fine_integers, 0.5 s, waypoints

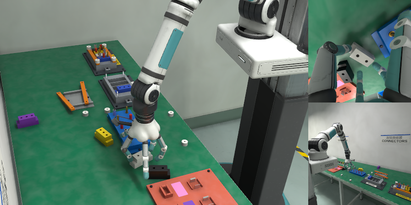R 544 258 40, 0 0 -100, -99 -13 0, 75, tips 0 -46 146, 112 -37 130, 27 37 147, -26 37 146, -113 -37 129. Base. Camera 797 1233 884, -23 -81 -53, -97 26 3
54392,25803,3983,23622,-20664,-1,7488,0,-4560,14618,11239,-3669,12958,2699,3659,14652,-2632,3680,14615,-11300,-3685,12899,0,0,0

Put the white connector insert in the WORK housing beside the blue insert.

54336,25779,3849,23625,-20668,1,5834,0,-3614,14618,11211,-3667,12992,2076,2826,14652,-2124,2864,14615,-11214,-3638,12958,-2,10,0
